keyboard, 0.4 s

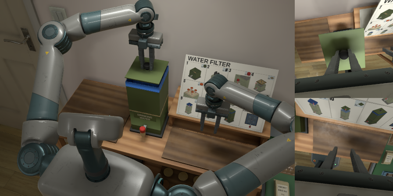R 226 1000 761, 0 100 0, 96 0 -29, 46. L -33 791 947, 0 100 0, 95 0 -31, 29. Base. Camera 1175, -3 72 69, 100 4 0

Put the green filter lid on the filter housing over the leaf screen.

L> f14 x10
